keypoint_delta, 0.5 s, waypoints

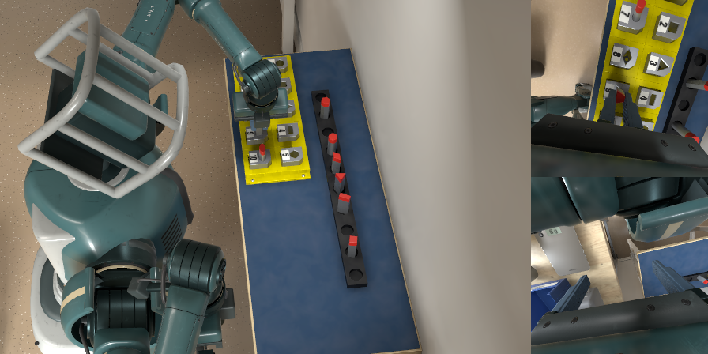R -95 1125 524, 0 100 0, -11 0 99, 110. L -23 1381 1140, -4 97 25, 99 1 11, 14. Base. Camera 1429, -1 81 59, 100 1 0

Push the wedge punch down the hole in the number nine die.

L500511500494499499507499501 B500500500
